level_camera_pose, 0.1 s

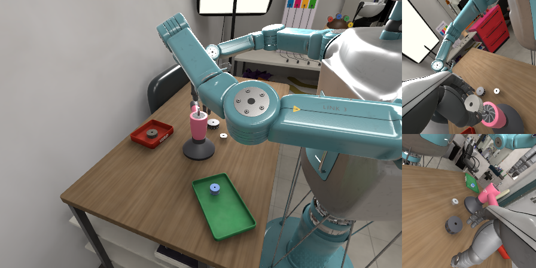R 37 469 852, -1 100 1, -20 1 -98, 76, tips 15 1 124, 24 92 125, 7 92 126. L -2 304 640, 0 100 0, -44 0 -90, 37, tips 15 -18 124, 21 -70 125, 4 -70 126. Base. Camera 541, 0 59 81, 100 0 0
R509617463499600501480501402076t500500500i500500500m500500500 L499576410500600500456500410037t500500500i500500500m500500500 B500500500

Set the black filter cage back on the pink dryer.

R514620454500600500489500401076t500499500i500499500 L499576410500600500456500410023t500485497i499509498m500507498
